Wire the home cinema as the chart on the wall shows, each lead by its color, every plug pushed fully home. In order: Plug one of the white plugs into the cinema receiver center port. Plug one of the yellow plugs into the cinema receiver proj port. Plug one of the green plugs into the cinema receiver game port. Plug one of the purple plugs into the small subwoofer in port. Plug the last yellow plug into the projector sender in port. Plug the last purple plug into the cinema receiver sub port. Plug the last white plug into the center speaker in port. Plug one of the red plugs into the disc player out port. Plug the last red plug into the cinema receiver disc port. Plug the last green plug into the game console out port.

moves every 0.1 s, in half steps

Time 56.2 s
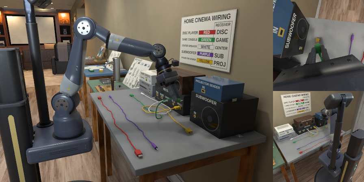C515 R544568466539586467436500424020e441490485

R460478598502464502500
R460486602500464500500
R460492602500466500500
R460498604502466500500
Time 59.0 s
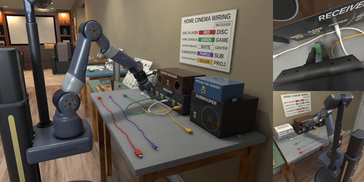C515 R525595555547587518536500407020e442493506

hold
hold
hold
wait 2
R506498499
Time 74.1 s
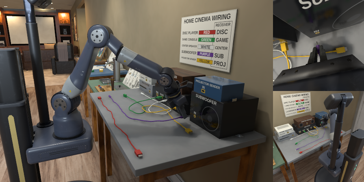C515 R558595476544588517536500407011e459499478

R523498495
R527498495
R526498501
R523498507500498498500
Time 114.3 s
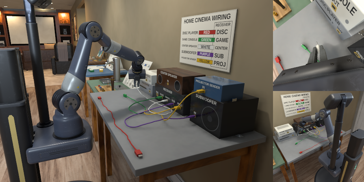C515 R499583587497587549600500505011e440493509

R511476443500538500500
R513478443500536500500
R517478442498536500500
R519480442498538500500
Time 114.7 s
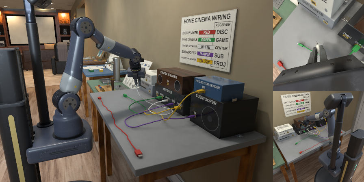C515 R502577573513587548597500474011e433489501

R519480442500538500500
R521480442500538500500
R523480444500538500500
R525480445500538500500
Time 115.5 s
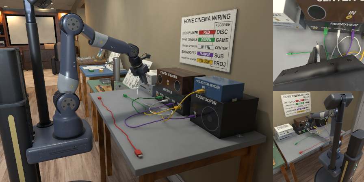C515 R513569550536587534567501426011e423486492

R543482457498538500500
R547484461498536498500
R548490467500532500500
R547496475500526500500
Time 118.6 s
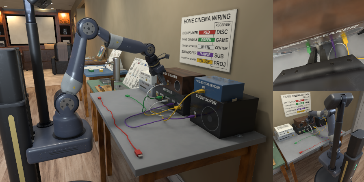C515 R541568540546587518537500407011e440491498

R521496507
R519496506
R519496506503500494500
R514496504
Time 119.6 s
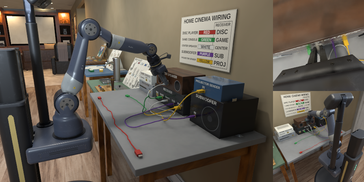C515 R543569541546587518537500407011e442491499

R494496497
hold
hold
R496496498500500500514
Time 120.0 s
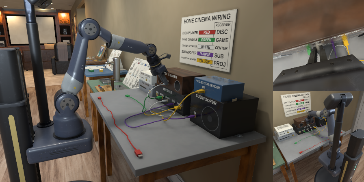C515 R543569541546587518537500407011e441491498

hold
R496498498
hold
hold
hold
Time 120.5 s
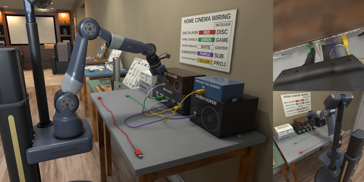C515 R542568541546587518537500407025e441491498

R496494498
R490486497
R481480494502498500500
R471476493502496500500
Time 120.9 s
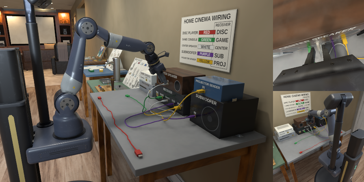C515 R541566540546587519537500407025e439490497

R454474495500490500500
R441474501500484500500
R429482508500476500500
R421490517500470502500
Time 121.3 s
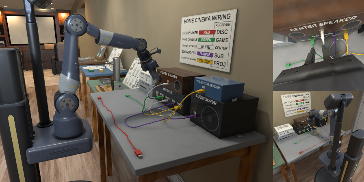C515 R528561540544587524548500412025e428487493

R418500529498466502500
R419508537498464502503
R416516543500464502500
R418518543500464502500
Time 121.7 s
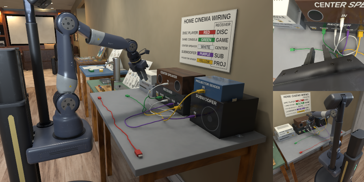C515 R508563549535587534571500430028e419485490

R418520543500462502500
R417522541500462502500
R417524537500464502500
R415524534500464502500
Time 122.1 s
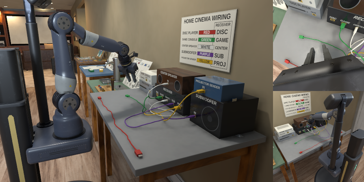C515 R490568558523588542588499452028e413485487

R413526534500464502500
R413526534500464502503
R413526536500462502500
R415528534500462502500
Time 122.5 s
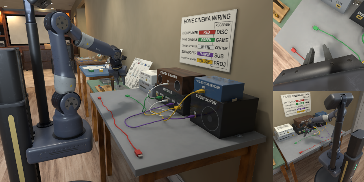C515 R474573564513588546597500474031e411485485

R415530534498462502500
R415530534498464500500
R415534534500464500500
R420536533500464502500
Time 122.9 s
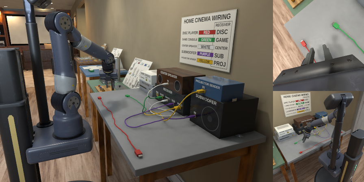C515 R453581573498589546600499505031e412485486

R422538531500464502500
R430536530500466500500
R441532523500472500500
R453526519500478502503
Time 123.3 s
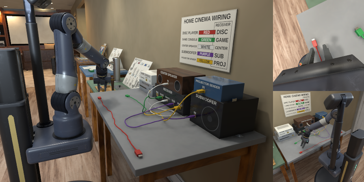C515 R438589579488589544596499528031e414485492

R466516512500484502500
R481510508500490500500
R492504503
R498502500
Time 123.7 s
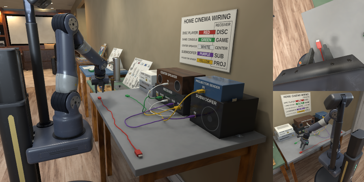C515 R435591580485589543594499534034e416485495

hold
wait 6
R502498498
hold
hold
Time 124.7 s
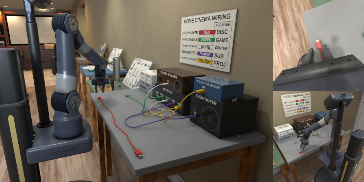C515 R435591580485589543594500534034e416485495

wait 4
R498510504500498500500
R497524508
R497538512500498500500
R494546515502498500500
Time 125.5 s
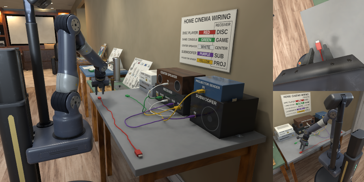C515 R434596582485589542594500535034e418486500

R495542511
R497530506500498500500
R500516502
R500508500
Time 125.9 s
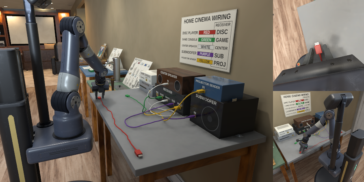C515 R433603584484589542593500536034e420488507

hold
hold
R500504498500500500466
hold
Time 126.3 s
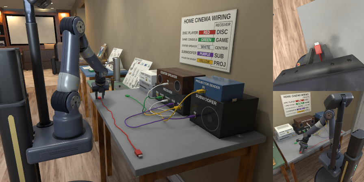C515 R433603584484589543593500536032e420488507

hold
hold
hold
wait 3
R502496498
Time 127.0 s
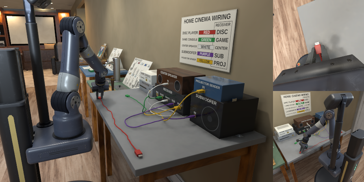C515 R433603584484589543593500536020e420488507

R502488496
R507474495500504500500
R513462493500510500500
R521450494500516500500
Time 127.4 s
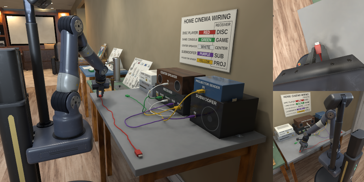C515 R434600584485589543594500534020e419487503

R528444499500524500500
R536444502500530500500
R543448507500536500500
R551452510500538500500
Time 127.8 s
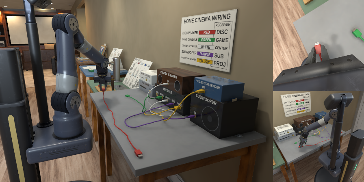C515 R441588584493589545599500516020e416485495

R557458511500540500500
R561466511500538500500
R565472514500538498500
R565482512500538498500
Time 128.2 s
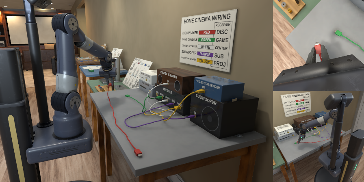C515 R455579587508589545599500483020e416485495

R567488512500540500500
R569494514500538500500
R569498514500538498500
R571500512500538498500
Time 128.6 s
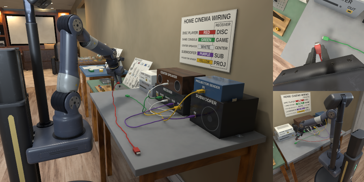C515 R468578590519589541591500459020e420487501

R567502512500538500500
R567508512502538500500
R567514514502538498500
R563522511500538498500
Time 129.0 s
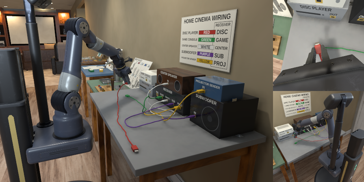C515 R485580594531589534573500432020e426489509

R561530511500540498500
R557536509500538500500
R553540508500536500500
R553542508500534500500
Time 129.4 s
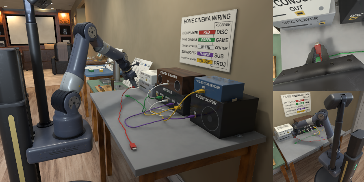C515 R498588596539589523551500414020e434495520

R549538510500528498500
R543534507502520498500
R536526504502512500500
R526516501500504500500
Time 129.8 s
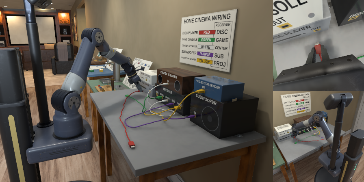C515 R507595598542589517537500407020e441501528

R516510500
hold
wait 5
R498498498
hold
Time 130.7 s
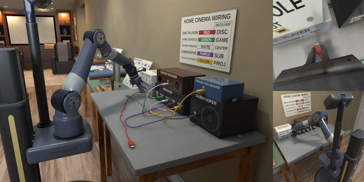C515 R509597598542589516537500407020e442502529

hold
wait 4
R508498497
R518496498
R526498499
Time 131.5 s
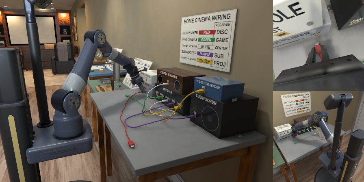C515 R512597599542589517537500407020e443502529

R532498500
R532498502
R526498505502500498500
R521498507
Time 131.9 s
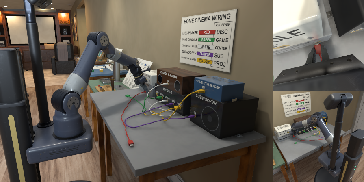C515 R517597600542589517537500407020e446505530

R519496506
R521496507500500496500
R521496507
R514496504502500496500
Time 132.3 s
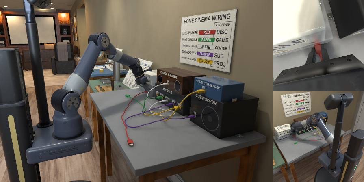C515 R519597600542589516536499407020e448506532

R514496504
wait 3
R504496500
R496496498
R495496495
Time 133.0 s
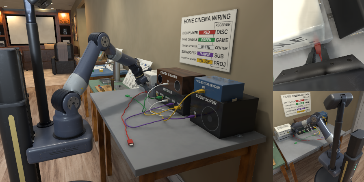C515 R519597600543588517536500407020e447506531

hold
hold
R496496496500500500513
hold
hold
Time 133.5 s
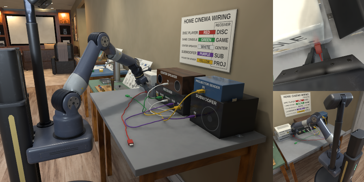C515 R519597600544588517537500407029e447505531

hold
hold
hold
R495492495
R491486493
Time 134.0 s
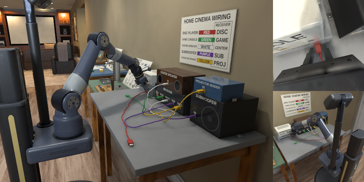C515 R518596600544588517537500407033e446505530

R483476488500502500500
R477468477500506500500
R468462460500510500500
R462460445500514500500
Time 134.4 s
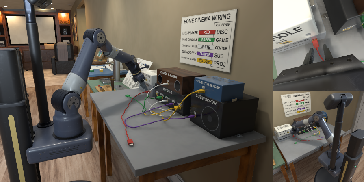C515 R514590595544588515533500405033e442500526

R462460427500520500500
R466462411500526502500
R477464401500528502500
R488464398500530500500
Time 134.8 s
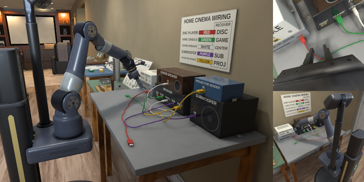C515 R507582577546589508516500401033e433492513

R496464395500532500500
R498462393500532500500
R500462395500530502500
R498462393498530502500
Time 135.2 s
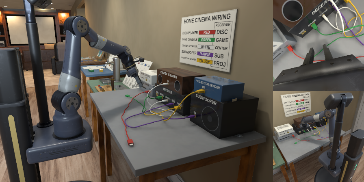C515 R507574555546589498493501400033e426487501

R493468392498532500500
R488476394500532500500
R488486394500530500500
R486498394498530500500
